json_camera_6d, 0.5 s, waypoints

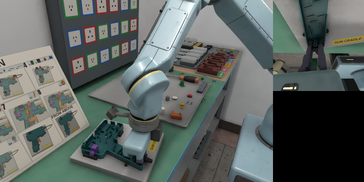R 15 155 494, -1 89 46, 33 -43 84, 16. Base. Camera 414, 1 -89 -46
{"arm": {"position": [0.015, 0.155, 0.494], "rotation": [-0.943, -0.163, 0.290, 0.333, -0.432, 0.838], "gripper": 0.016}, "base": [0.000, 0.000, 0.000]}

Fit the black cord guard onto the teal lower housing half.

{"arm": {"position": [0.015, 0.155, 0.494], "rotation": [-0.943, -0.164, 0.290, 0.333, -0.432, 0.838], "gripper": 0.031}, "base": [0.000, 0.000, 0.000]}
